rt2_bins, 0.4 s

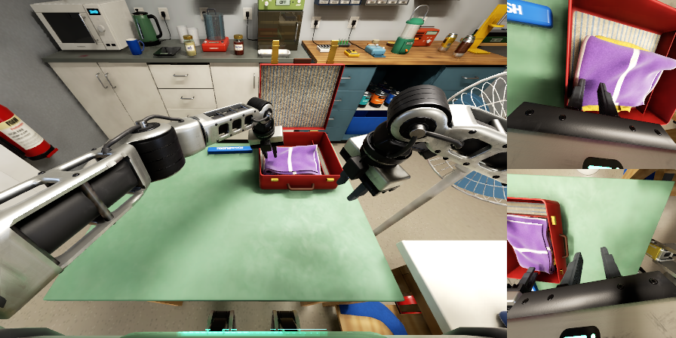R 352 -227 192, 10 0 -100, -96 -28 -9, 34. L 584 -65 83, 17 -24 -96, -9 -97 22, 24. Base. Head 0 49. Camera 118 0 527, 66 0 -75, 0 -100 0

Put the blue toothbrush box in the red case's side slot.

0 128 128 128 128 128 128 176 128 132 134 148 126 132 199 128 128 128 128 128
